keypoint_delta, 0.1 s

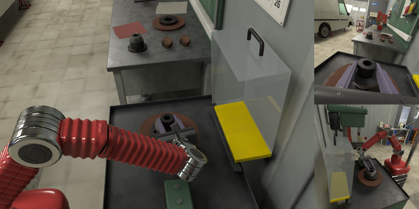R -11 696 683, -22 28 93, 97 -1 24, 51. Camera 1724, -5 67 74, 100 7 0

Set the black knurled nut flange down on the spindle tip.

R500506500514499503488499497
